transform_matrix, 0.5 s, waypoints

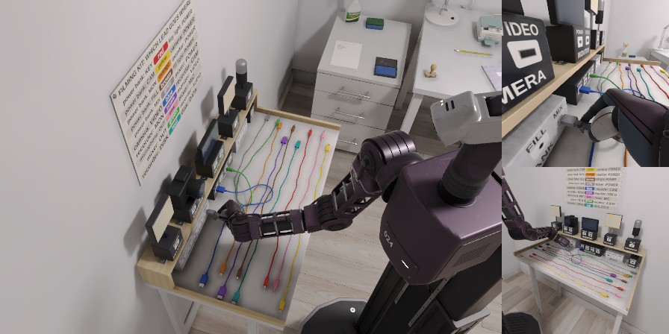R 374 -477 821, 49 -41 -77, -64 -77 0, 0, tips 8 38 102, 15 38 104, 5 37 54, -8 34 49, -18 33 44. Base. Camera 555 289 2048, -22 -58 -78, -93 36 0
matrix: 0.587 -0.642 0.493 0.374 -0.493 -0.767 -0.411 -0.477 0.642 -0.001 -0.767 0.821; gripper: 0.000; thumb: 0.008 0.038 0.102; index: 0.015 0.038 0.104; middle: 0.005 0.037 0.054; ring: -0.008 0.034 0.049; little: -0.018 0.033 0.044
base: 0.000 0.000 0.000

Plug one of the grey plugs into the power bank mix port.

matrix: 0.588 -0.640 0.495 0.376 -0.491 -0.768 -0.410 -0.477 0.643 -0.002 -0.766 0.822; gripper: 0.012; thumb: 0.014 0.022 0.104; index: 0.013 0.057 0.105; middle: 0.005 0.036 0.061; ring: -0.008 0.034 0.055; little: -0.018 0.032 0.048
